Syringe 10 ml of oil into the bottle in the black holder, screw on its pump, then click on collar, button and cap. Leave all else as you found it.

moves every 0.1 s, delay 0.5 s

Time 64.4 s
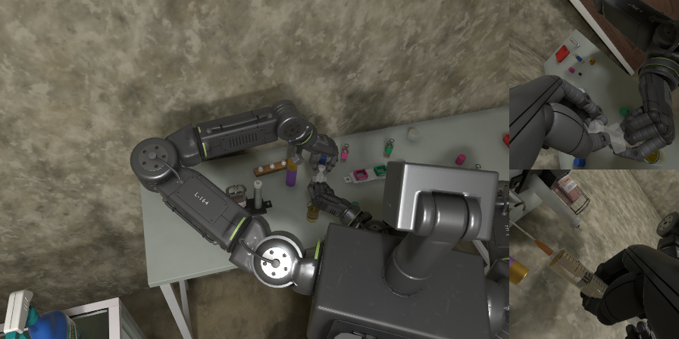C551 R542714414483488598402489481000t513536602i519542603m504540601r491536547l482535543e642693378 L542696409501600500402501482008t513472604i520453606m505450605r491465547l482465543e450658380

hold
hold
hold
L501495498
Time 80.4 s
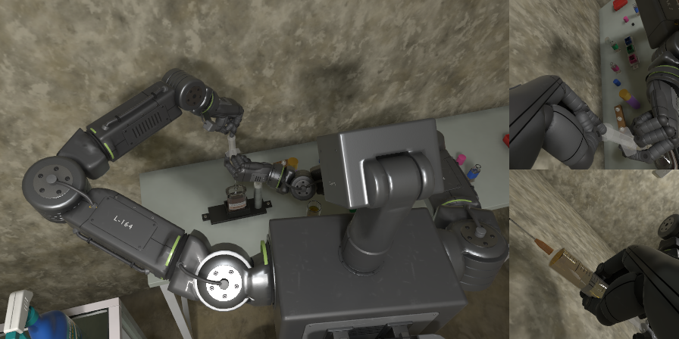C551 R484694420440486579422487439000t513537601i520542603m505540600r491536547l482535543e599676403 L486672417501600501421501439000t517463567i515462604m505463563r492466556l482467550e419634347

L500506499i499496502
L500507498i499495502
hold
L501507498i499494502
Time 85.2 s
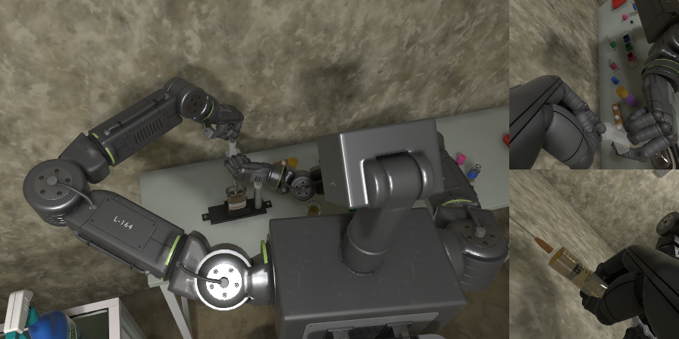C551 R484694420441485579422487439000t513537602i520542603m505540600r491536547l482535543e598676403 L486677417501600501421501439000t517463567i514460605m505463563r492466556l482467550e418637347

L500507498
L500507498
L500507498
L501507498
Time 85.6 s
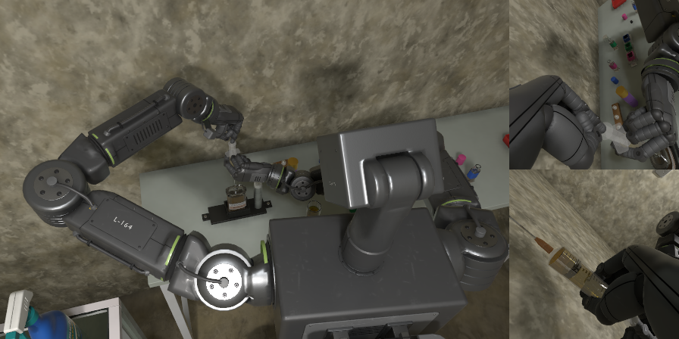C551 R484694420441485579422487439000t514537602i520542603m505540600r491536547l482535543e598676403 L486677417501600501421501439000t517463567i514460605m505463563r492466556l482467550e418637347

L501507498
L501507499
L500507499
L500507499
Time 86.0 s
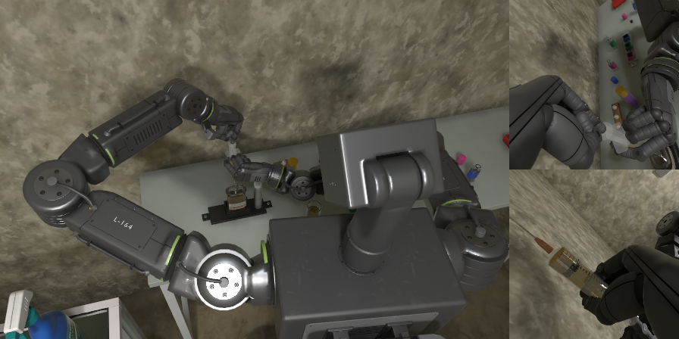C551 R484694420441485579422487439000t513537602i520542603m505540600r491536547l482535543e598676403 L486678417501600501421501439000t517463567i514460605m505463563r492466556l482467550e418637347

L500507498
L501507498
L501508498
hold
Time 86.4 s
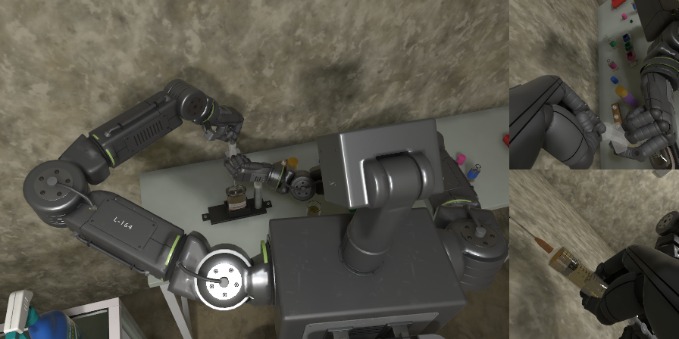C551 R484694420441485579422487439000t514537602i520542603m505540600r491536547l482535543e598676403 L486678417501600501421501439000t517463567i514460605m505463563r492466556l482467550e418637347

hold
L500507499
L500507499i498495501
L500508498
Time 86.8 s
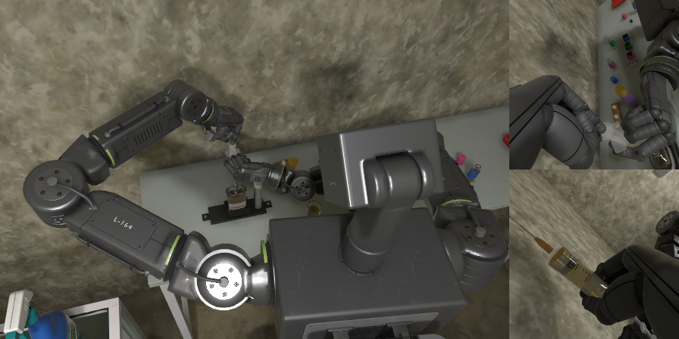C551 R484694420441485579422487439000t514537602i520542603m505540600r491536547l482535543e598676403 L486679417501600501421501439000t517463567i514460605m505463563r492466556l482467550e418637347

Li499495501
Li499496501
L500507499
L500507499i498495502
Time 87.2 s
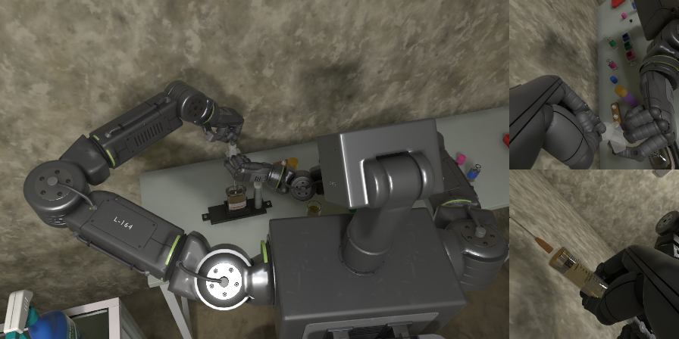C551 R484694420441485579422487439000t514537602i520542603m505540600r491536547l482535543e598676403 L486679417501600501421501439000t517463567i514460605m505463563r492466556l482467550e418637347

L500508499i499496501
hold
Li499497501
L501507498i499496501
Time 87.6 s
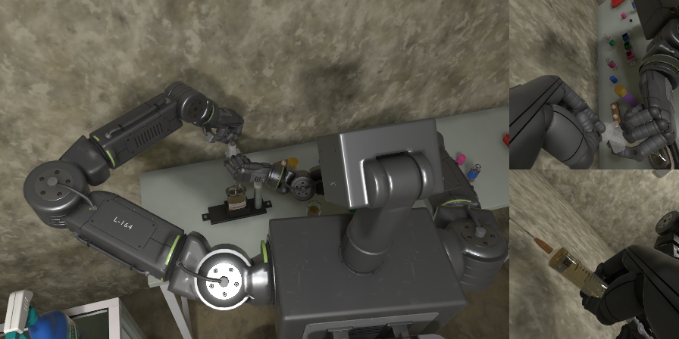C551 R484694420441485579422487439000t513537602i520542603m505540600r491536547l482535543e598676403 L486680417501600501421501439000t517463567i514460604m505463563r492466556l482467550e418638347

L501507498i499499501
Li499500500
L500507498
L500507498i500502499
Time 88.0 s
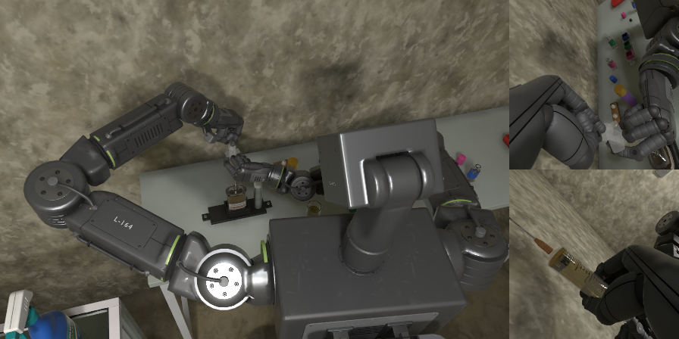C551 R484694420441485579422487439000t513537601i520542603m505540601r491536547l482535543e598676403 L486680417501600501421501439000t517463567i515460604m505463563r492466556l482467550e418638347

L500507498i500501500
L500507498
Li500499501
hold
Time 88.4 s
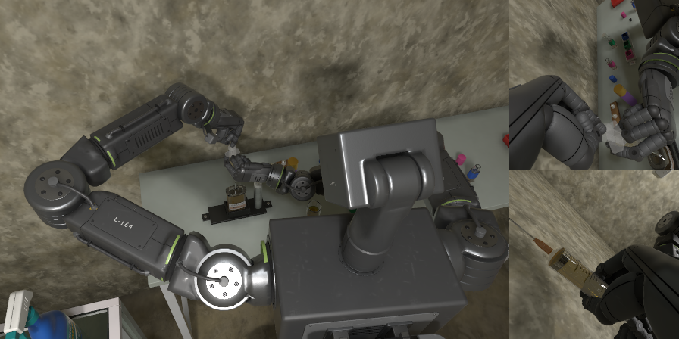C551 R484694420441485579422487439000t513537601i520542603m505540601r491536547l482535543e598676403 L486681417501600501421501439000t517463567i515461604m505463563r492466556l482467550e418638347

Li499494502
Li498493502
Li498492502
R501495499 L501503499i498492502
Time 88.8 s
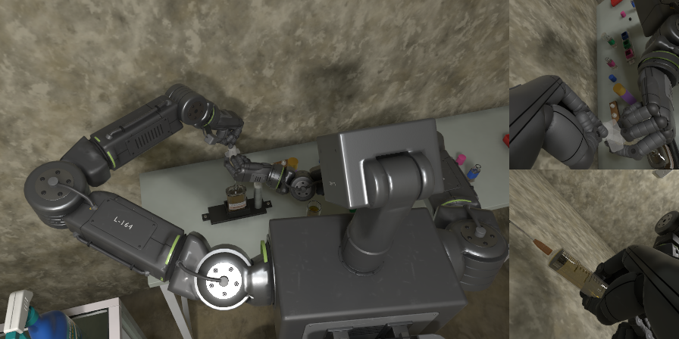C551 R484694420441485579422487439000t513537602i520542603m505540601r491536547l482535543e598676403 L486681417501600501421501439000t517463567i516467602m505463563r492466556l482467550e418638347

R501491499 L501489499i498491502e502494501
R501485499 L501474499i498491502e503489500
R502481499 L501463499i498490503e504485499
R502480498 L502458498i499495501
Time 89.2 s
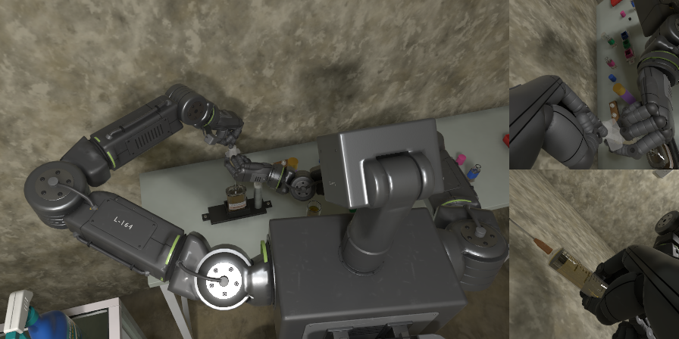C551 R484694420441485579422487439000t513537602i520542603m505540601r491536547l482535543e599676403 L485681417500600500421501439000t517464568i515465602m505463563r492466556l482467550e418638347

R502480498 L502458498i499498501
R504479499499501499500e503481503 L502463498i500500501
R514479503496503497500e512472503 L501475499
R527479508492507494500 Li500501500
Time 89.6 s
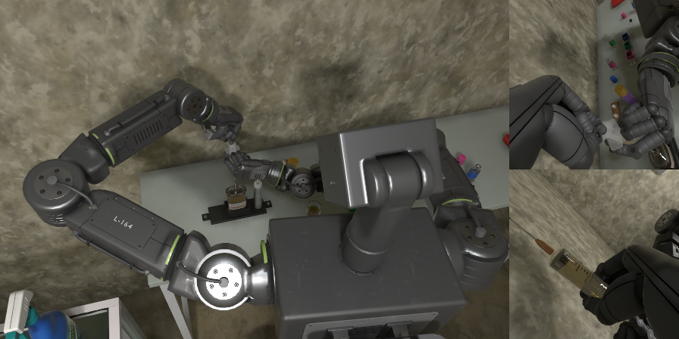C551 R484691420441485579422486439000t513537601i520542603m505540601r491536547l482535543e599675403 L485677417500600500421500439000t517463568i515461604m505463563r492466556l482467550e418637347

R542483514489513492500
R552487518487519491500e533457494 Le500500501
R558493521486523492500e533459492
R560498522485525493500e530465490
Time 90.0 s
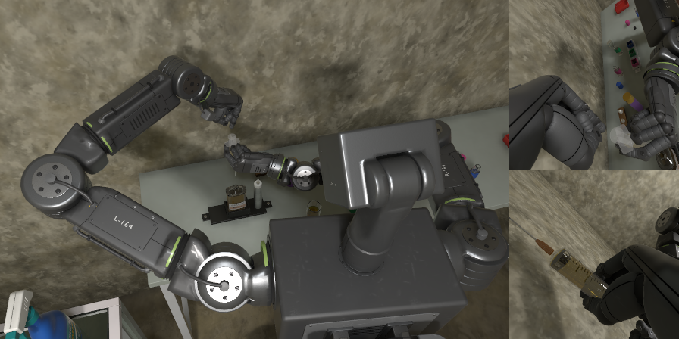C551 R484684420441487579422487439000t513537601i520542603m505540601r491536547l482535543e600670404 L486663417500600500421500439000t517463567i514459605m505463563r492466556l482467550e420632347

R560502522485526494500e528473488 L501499499
R560505522485527495500e527479488
R560507522485528496500e525484488
R561507522485529498500e523487488
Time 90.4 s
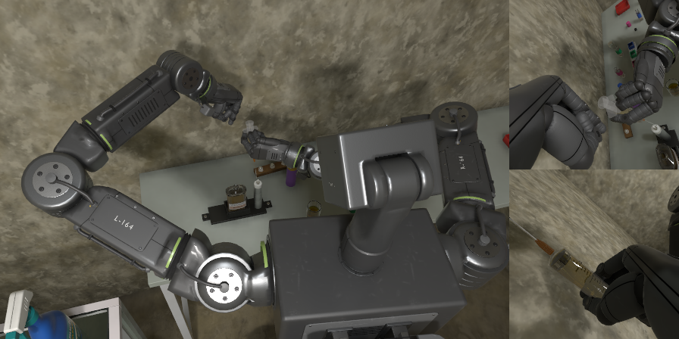C551 R498679425453502588412487454000t513537601i520542603m505540601r491536547l482535543e609657404 L485661417500600500421500439000t517463567i514460605m505463563r492466556l482467550e420631347

R561510521486529499500e521493489
R561510521486529500500e521494488
R560511521486529502500e520497489
R560512521486530503500e520499489
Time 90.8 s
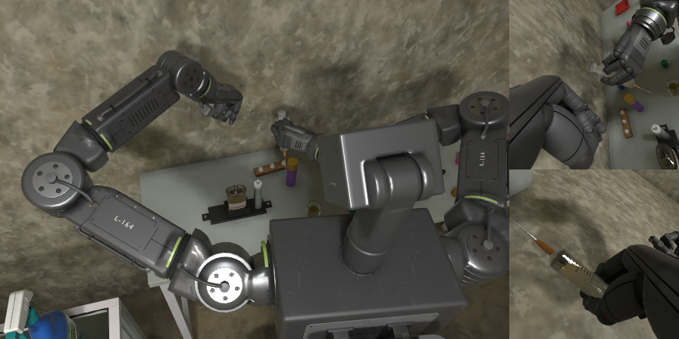C551 R520681433482521596402488484000t513537601i520542603m505540601r491536547l482535543e619646400 L485661417500600500421500439000t517463567i514460605m505463563r492466556l482467550e420631347

R561513521487530504500e517503490
R561514520487531505500e518504490
R561515519488531506500e518505490
R562516519488531507500e516507490
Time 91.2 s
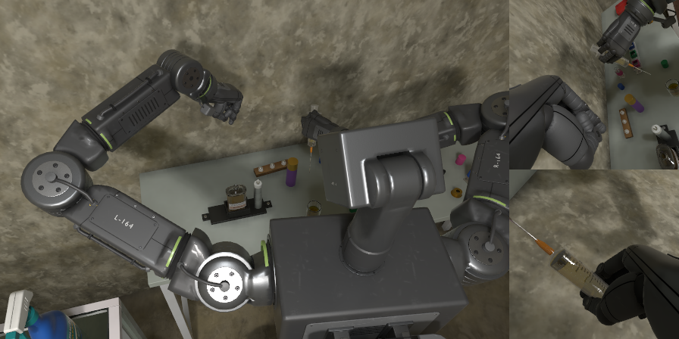C551 R541684441514537592402489519000t513537601i520542603m505540601r491536547l482535543e627642396 L486661417500600500421500439000t517463567i514460605m505463563r492466556l482467550e420631347

R562517518489531508500e516507490
R562517518490531509500
R562518517492532510500
R563518516493532511500
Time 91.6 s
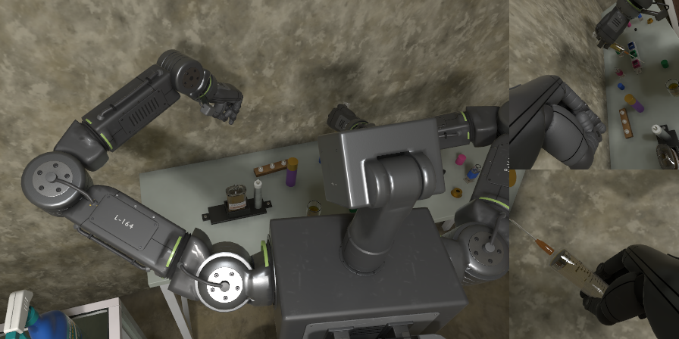C551 R562689447541552575416490553000t513537601i520542603m505540601r491536547l482535543e634643392 L486661417500600500421500439000t517463567i514460605m505463563r492466556l482467550e420631347

R563519515494532511500e511511492
R564520513495532511500e510508492
R564521512496532512500
R564521511497532512500
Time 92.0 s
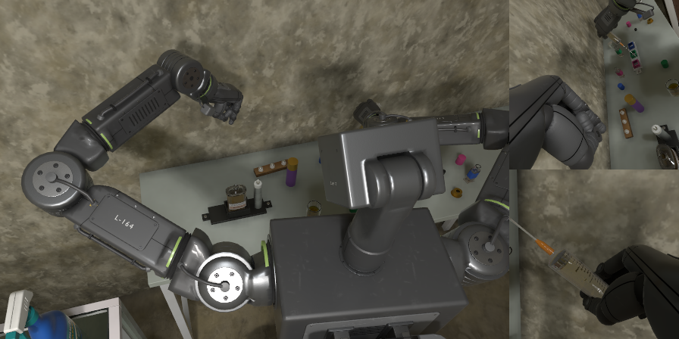C551 R584695453557565549441492580000t513537601i520542603m505540601r491536547l482535543e640645388 L486661417500600500421500439000t517463567i514460605m505463563r492466556l482467550e420631347

R564521510499532512500
R564523508500532512500
R564523506501533512500e504511497
R564524504502533512500e504510496
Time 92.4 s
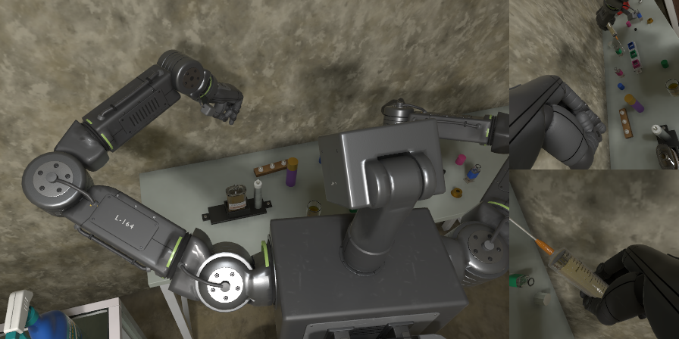C551 R606703457561576521475493597000t513537601i520542603m505540601r491536547l482535543e645649384 L486661417500600500421500439000t517463567i514460605m505463563r492466556l482467550e420631347

R564525502504533511500e502511499
R564526500505533511500e501513499
R563526498506533510500
R563527496507533509500
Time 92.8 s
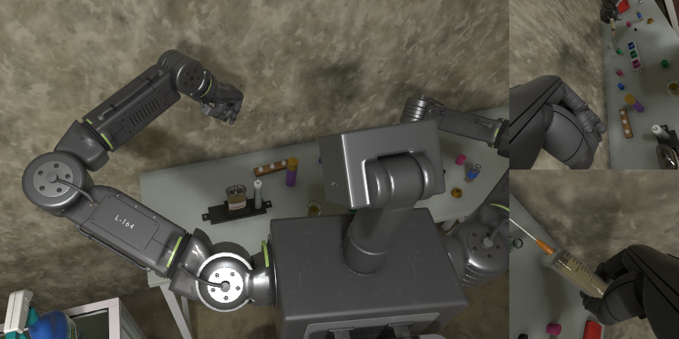C551 R627711460552585497514494599000t513537601i520542603m505540601r491536547l482535543e648653382 L486661417500600500421500439000t517463567i514460605m505463563r492466556l482467550e420631347

R562528493508533508500
R562529491508533507500
R561529488509533507500
R559530485509533506500
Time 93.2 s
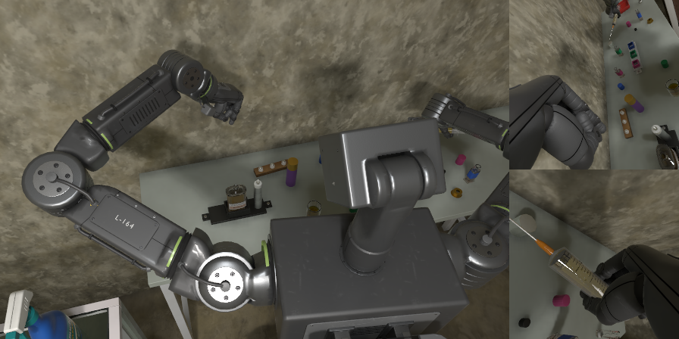C551 R648720460536592483552496585000t513537601i520542603m505540601r491536547l482535543e649656380 L486661417500600500421500439000t517463567i514460605m505463563r492466556l482467550e420631347

R555529483509531504500
R548527483508528503500
R532518488506518501500
hold
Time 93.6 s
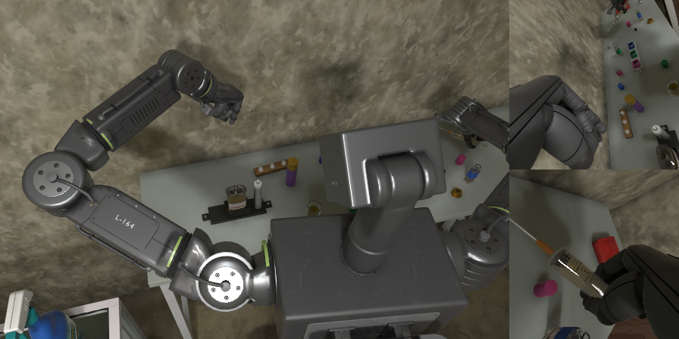C551 R669730458518596480581497559000t513537601i520542603m505540601r491536547l482535543e649662380 L486661417500600500421500439000t517463567i514460605m505463563r492466556l482467550e420631347

R503502497501503499500
hold
hold
hold
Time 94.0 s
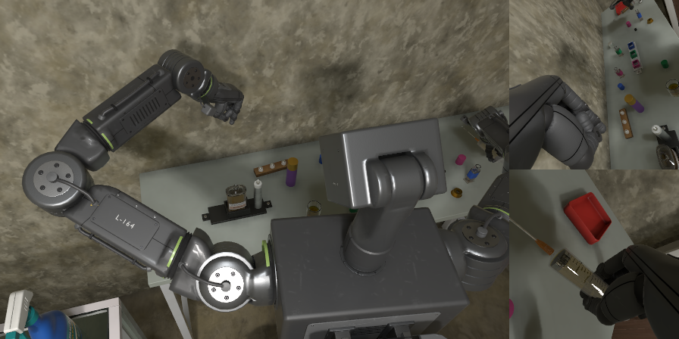C551 R687740453505599485597499526000t513537601i520542603m505540601r491536547l482535543e646669382 L486661417500600500421500439000t517463567i514460605m505463563r492466556l482467550e420631347

hold
hold
L498500498
R498498499
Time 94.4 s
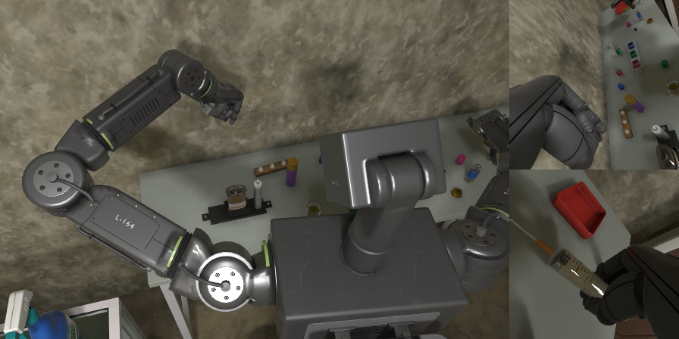C551 R689741452505599487598498521000t513537601i520542603m505540601r491536547l482535543e644672383 L486661417500600500421500439000t517463567i514460605m505463563r492466556l482467550e420631347

L498500499
hold
L499500499
hold
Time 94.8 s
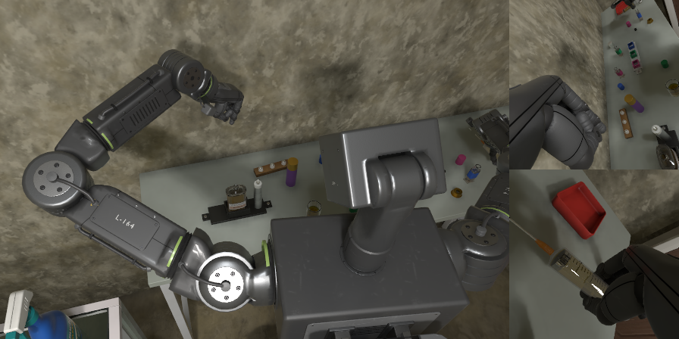C551 R689741452505599486598498521000t513537601i520542603m505540601r491536547l482535543e644672383 L486661417500600500421500439000t517463567i514460605m505463563r492466556l482467550e420631347

hold
R500511498499500500500
R500522499498500499500
R499527499
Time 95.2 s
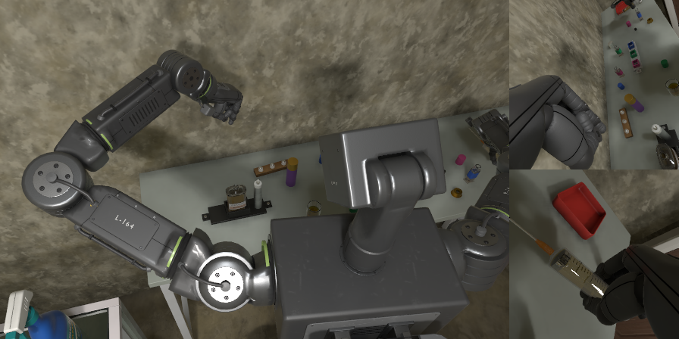C551 R689741452505599487598498521000t513537601i520542603m505540601r491536547l482535543e644672383 L485661417500600500421500439000t517463567i514460605m505463563r492466556l482467550e420631347

R498522499
R499515498
R499511498
R499506497500500500500
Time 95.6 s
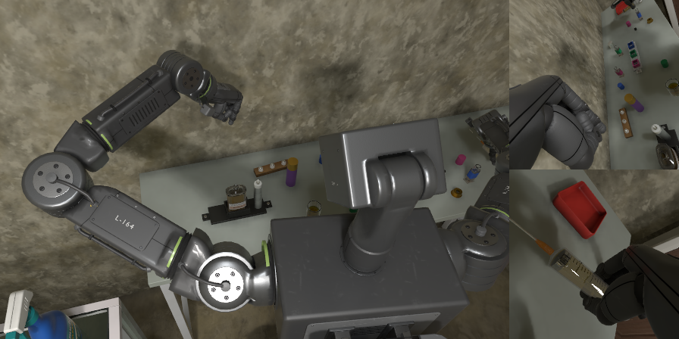C551 R689743452505599486598498521000t513537601i520542603m505540601r491536547l482535543e644672384 L485661417500600500421500439000t517463567i514460605m505463563r492466556l482467550e420631347

Rt504528484
hold
hold
hold
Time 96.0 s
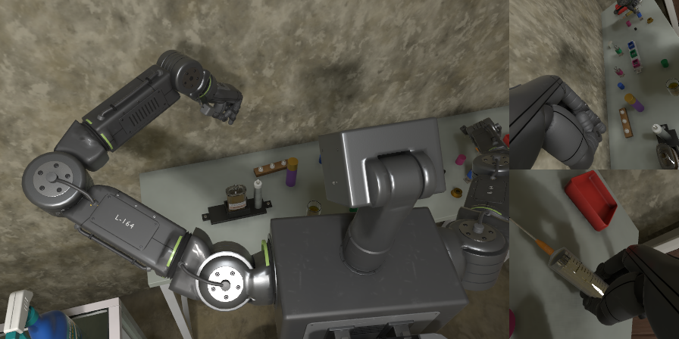C551 R689751453506599485598498521000t513537601i520542603m505540601r491536547l482535543e636679388 L485662417500600500421500439000t517463567i514460605m505463563r492466556l482467550e420631347

hold
Rt501515493i497490495m500494496
Rt500500499i500499500m500499500
Rt500499500i500501500m501501500
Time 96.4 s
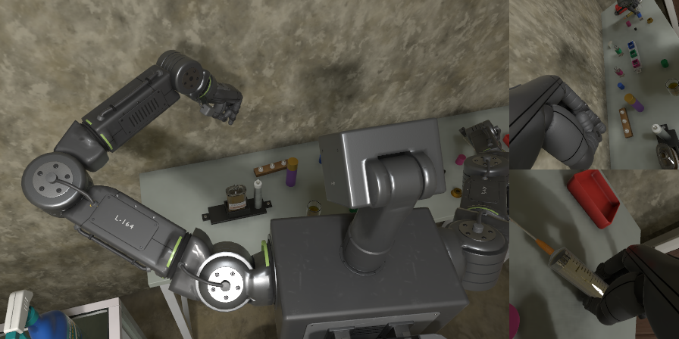C551 R689752452506599484598498521000t513537601i520542603m505540601r491536547l482535543e632682390 L485662417500600500421500439000t517463567i514460605m505463563r492466556l482467550e420631347

Rt501499500i500501500m501502500
Rt500499500i500502500m500502500
Rt500498500i500502500m500503500
Rt499489501i501512500m501513502r500499503l500500502
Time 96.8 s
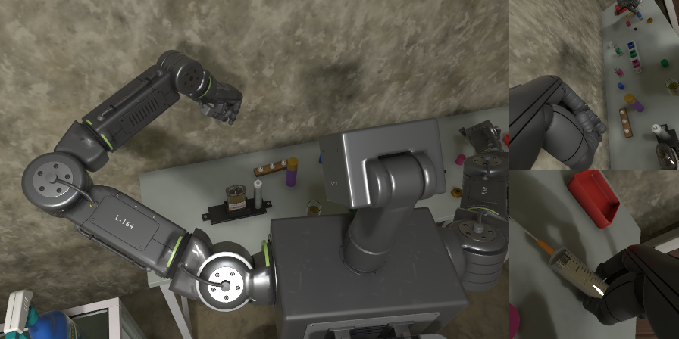C551 R689752452506599484598498521000t512536602i520543603m503540601r491536547l482535543e632682390 L485661417500600500421500439000t517463567i514460605m505463563r492466556l482467550e420631347

Rt500482502i500517501m501521503l500499503
Rt500484502i500516501m501519503r500498506l501498505
Rt500489502r500500503
Rt500495501i500504501m500504501r500501503l500500503
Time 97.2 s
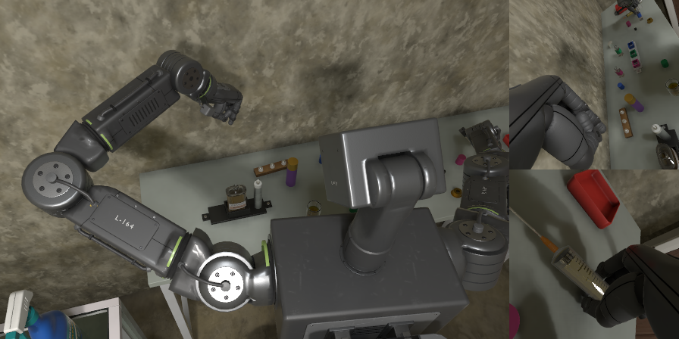C551 R689752452506599484598498521000t513534602i520545604m504542601r491536547l482535543e632682390 L485662417500600500421500439000t517463567i514460605m505463563r492466556l482467550e420631347

Rr500500502l500500501
Rt500499500i500501500l500500502
hold
Rr500500501
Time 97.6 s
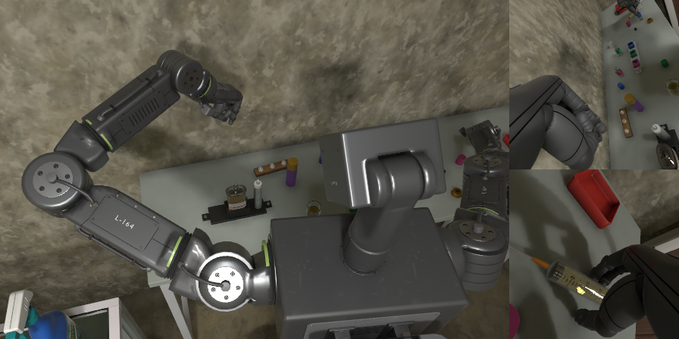C551 R689752452506599484598498521031t513518604i520561605m505563604r491534552l482533547e632682390 L485661417500600500421500439000t517463567i514460605m505463563r492466556l482467550e420631347

Rr500500501
hold
Rr500499501
hold
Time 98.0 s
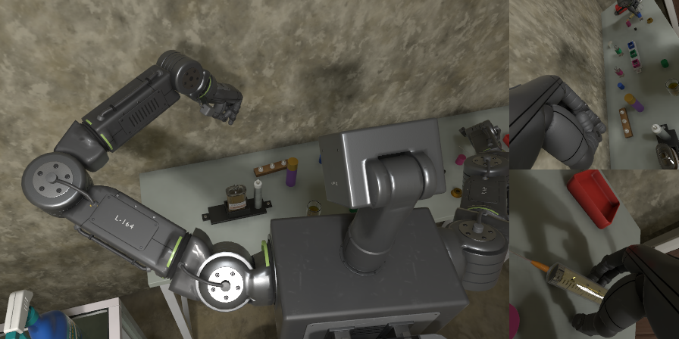C551 R689752452506599484598498521037t513514604i520564605m505565605r491535554l482533549e632682390 L485661417500600500421500439000t517463567i514460605m505463563r492466556l482467550e420631347

hold
hold
hold
hold
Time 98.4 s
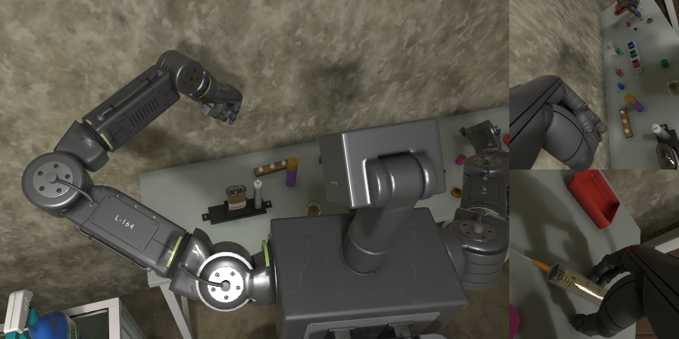C551 R689752452506599484598498521038t513514604i520564605m505565605r491535555l482533550e632682390 L485661417500600500421500439000t517463567i514460605m505463563r492466556l482467550e420631347

hold
R499497499
R499493498501500500500
R499488498502500500500
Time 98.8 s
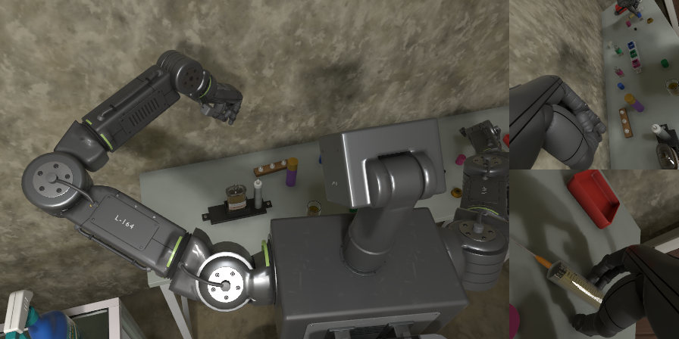C551 R689752452506599484598498521038t513514604i520564605m505565605r491534556l482533550e632682390 L485661417500600500421500439000t517463567i514460605m505463563r492466556l482467550e420631347

R500482496503500501500e533475483
R500479496504500501500e528476485
R499477496505500501500e525475487
R499481497504500501500e517483489
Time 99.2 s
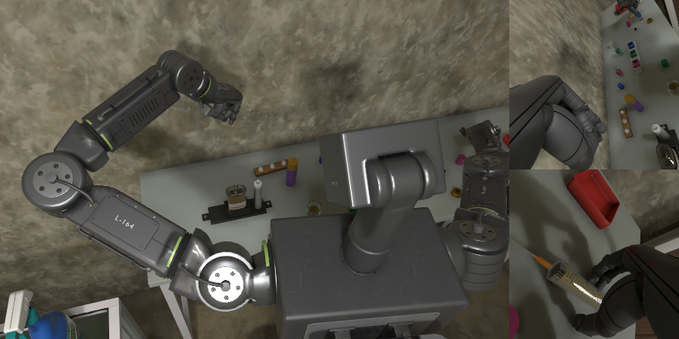C551 R689752453506599484598498521038t513514604i520564605m505565605r491534556l482533550e632682390 L485661417500600500421500439000t517463567i514460605m505463563r492466556l482467550e420631347

R499488498
hold
hold
R499498499
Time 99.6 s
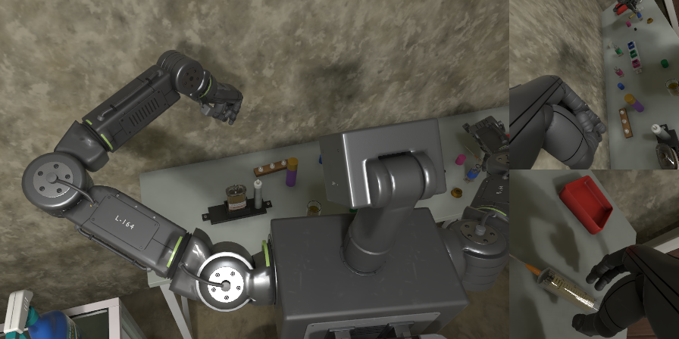C551 R689746452506599488598497521038t513514604i520564605m505565605r491534556l482533550e641675385 L485661417500600500421500439000t517463567i514460605m505463563r492466556l482467550e420631347

hold
hold
R494485503501495500500t500494500i500506500m500506500
R488471507501489501500t500489500i500512500m500511500
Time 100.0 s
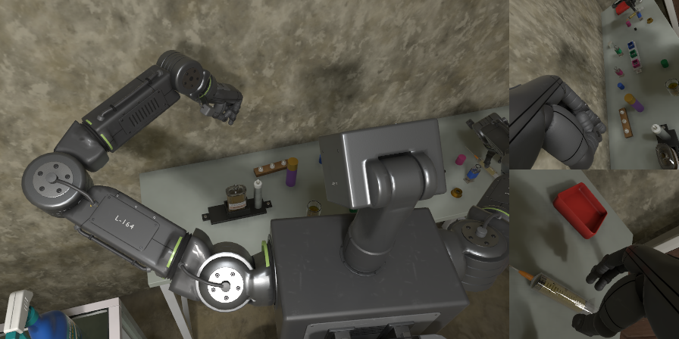C551 R689743452505599491598497521038t513514604i520564605m505565605r491534556l482533550e646671382 L485662417500600500421500439000t517463567i514460605m505463563r492466556l482467550e420631347

R475459508501481501500t500489500m500511500
R463456504501475501500
R452460496502470501500
R445467489502467502500
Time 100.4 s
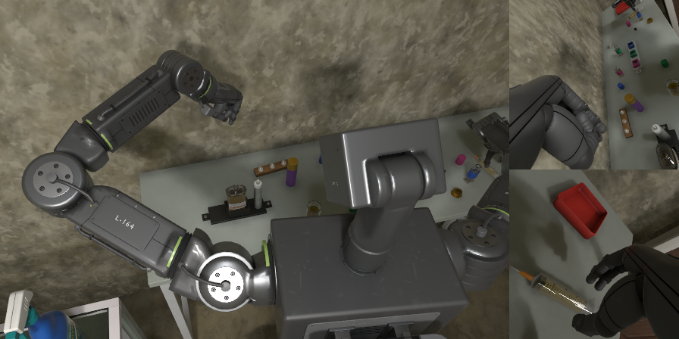C551 R689742452505599491598497521038t513514604i520564605m505565605r491534556l482533550e646671382 L485661417500600500421500439000t517463567i514460605m505463563r492466556l482467550e420631347

R440476483501466502500
R438483479500466502500
R437489477500466502500
R437493475500467503500
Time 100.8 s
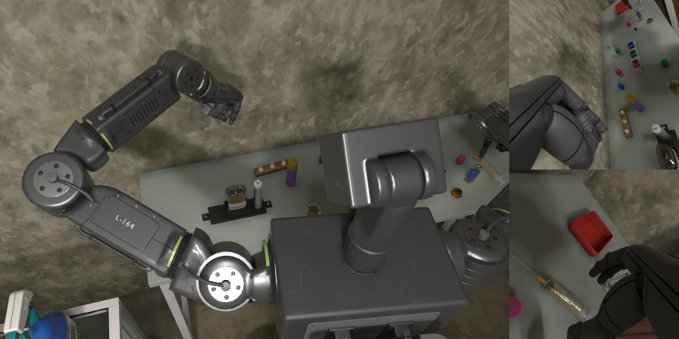C551 R680730455506600493590498543060t512503605i520576605m505576605r491534556l482533550e652664376 L485662417500600500421500439000t517463567i514460605m505463563r492466556l482467550e420631347

R437496474500467503500
R437499473500468502500
R438501473500469502500
R438503474499469502500e502498495
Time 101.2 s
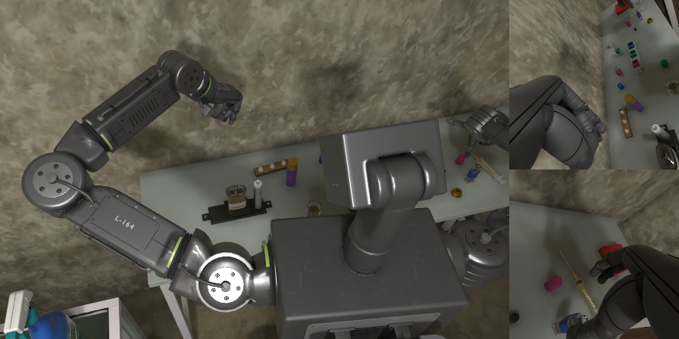C551 R660721450507600497567498574061t512502605i520576605m505576605r491534556l482533550e661659363 L485661417500600500421500439000t517463567i514460605m505463563r492466556l482467550e420631347

R438504474499470502500
R438506474499470502500
R438507474499470502500
R437508474499470502500
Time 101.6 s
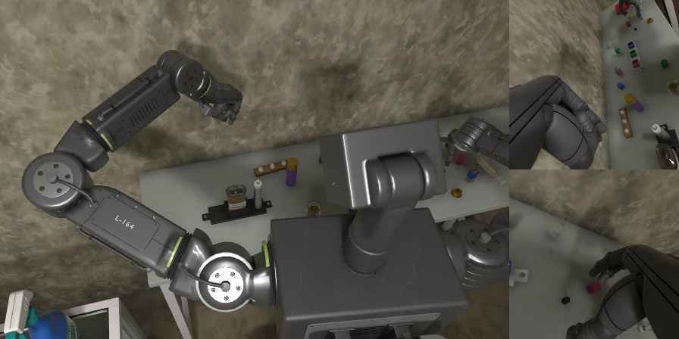C551 R639720442506600500534498594061t512502605i520576605m505576605r491534556l482533550e664659355 L485661417500600500421500439000t517463567i514460605m505463563r492466556l482467550e420631347

R437508475499471502500e493502519
R437509475499471502500e491500523
R438509476499471501500
R438509477499471501500
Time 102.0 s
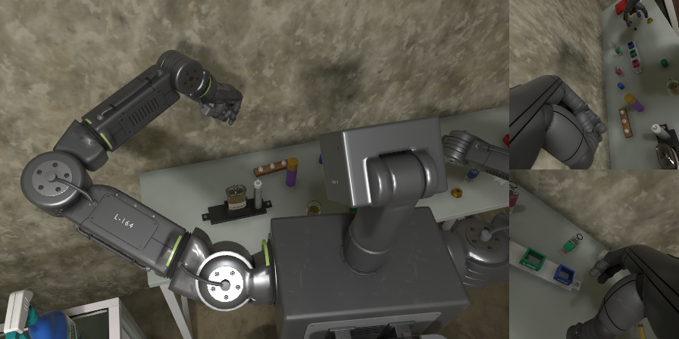C551 R618721433504600501500499600061t512502605i520576605m505576605r491534556l482533550e665659354 L485662417500600500421500439000t517463567i514460605m505463563r492466556l482467550e420631347

R437510477499472501500
R437510478498472501500
R436510479498472501500
R437510480499472501500e465505543
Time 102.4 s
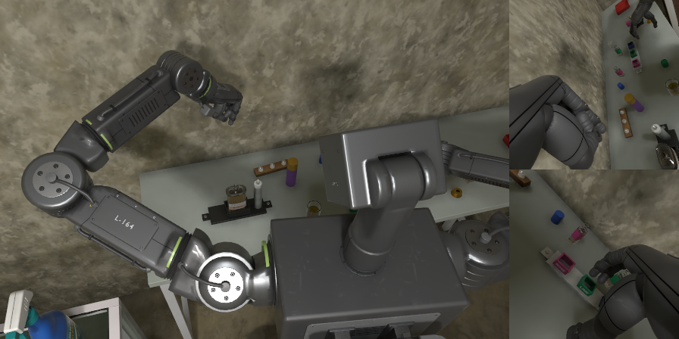C551 R597724425502600502466499594061t512502605i520576605m505576605r491534556l482533550e663660359 L485662417500600500421500439000t517463567i514460605m505463563r492466556l482467550e420631347

R436510481499473501500e462505543
R437510482499473501500e458504542
R441509484499475501500e455502539
R448508486499478501500
